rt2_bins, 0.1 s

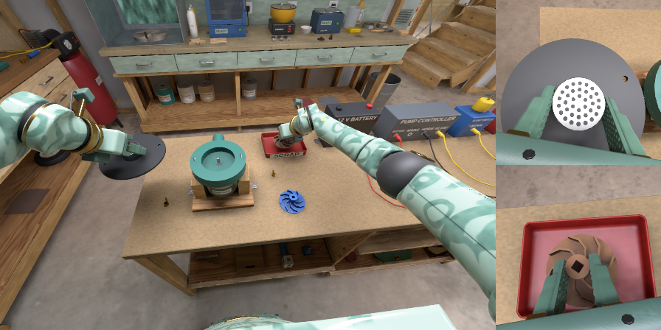R 712 -220 903, 58 11 -81, 18 -98 -1, 25. L 519 258 1065, 55 -13 -82, -25 -97 -1, 53. Base. Head -6 49. Camera 128 -8 1419, 65 -7 -75, -10 -99 0

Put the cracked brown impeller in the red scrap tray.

0 129 128 121 128 128 128 255 128 128 128 128 128 128 154 128 128 128 128 128
